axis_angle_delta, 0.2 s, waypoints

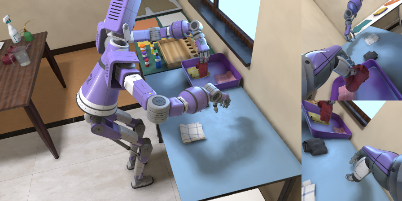R 506 -363 896, 3 1 -100, 87 50 3, 37, tips 15 21 124, 21 73 125, 4 73 125, -13 73 122. L 576 1 958, -1 -18 -98, 5 98 -18, 2, tips 15 -33 125, 23 -51 126, 1 -50 127, -12 -46 121. Base. Camera -12 -1253 1876, 13 74 -66, 95 -28 -13

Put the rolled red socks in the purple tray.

right position: 0.0 0.0 0.0; thumb: 0.0 0.0 0.0; index: 0.0 0.0 0.0; middle: 0.0 0.0 0.0; ring: 0.0 0.0 0.0
left position: 0.0 0.0 -2.1; rotation: 0.61 -0.68 0.41 0.2; gripper: 0.0; thumb: 0.3 -2.8 -1.1; index: -0.4 1.8 -0.8; middle: 0.4 1.1 -0.6; ring: 0.0 -0.1 0.0
